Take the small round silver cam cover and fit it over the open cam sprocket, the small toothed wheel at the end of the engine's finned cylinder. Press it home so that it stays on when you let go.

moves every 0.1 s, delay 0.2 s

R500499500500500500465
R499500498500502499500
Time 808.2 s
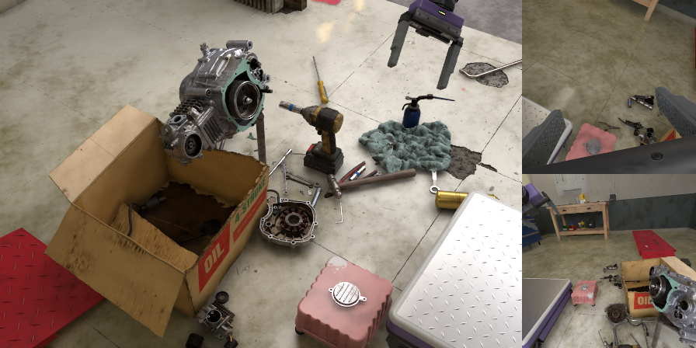C547 R573695501466553422411456510110e670630524

R497501496499504498500
R495503494498507496500
R493505492498511493500
R492506490498514492500
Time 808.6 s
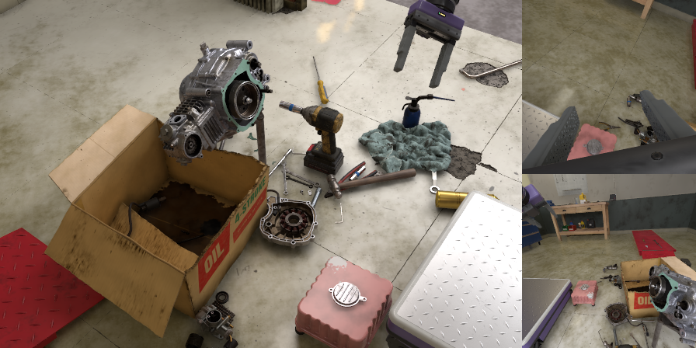C547 R572696500464553423410459514075e671630523

R491507488497515492500
R491508488497515491500
R491508489497516491500
R491507489497516491500
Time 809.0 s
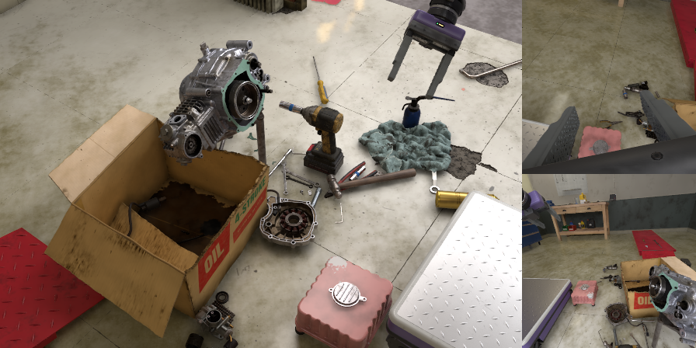C547 R568699496455555430411471535075e673632516

R491508489497516491500e506501487
R491508489497515491500
R492508489497515491500
R492508489497516491500
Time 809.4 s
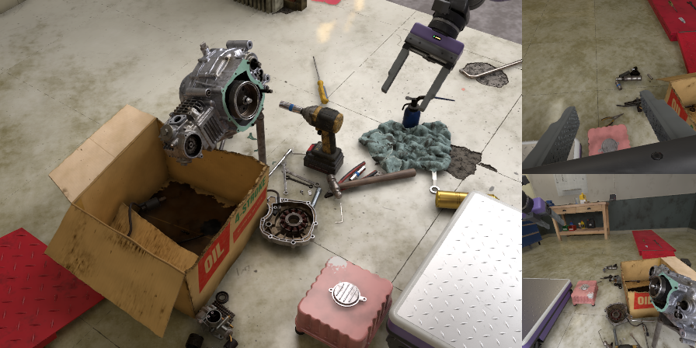C547 R564703491447558439419485556075e676633510

R492508489497516491500
R491508489497516491500
R491508488497515491500
R492508488497515490500
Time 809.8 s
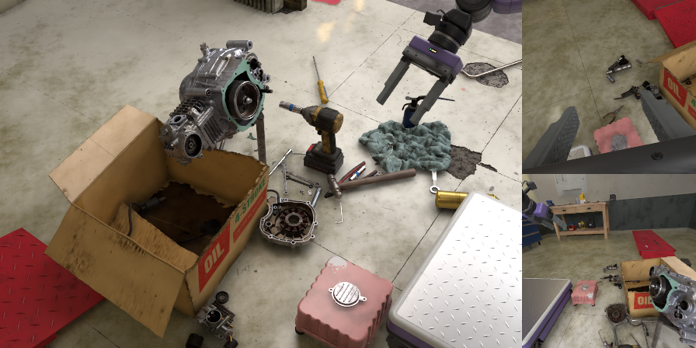C547 R561707486441563449433498575075e678634502

R493508489497516490500
R492508489497516491500
R492508489497516491500
R493508489496516491500e493508473
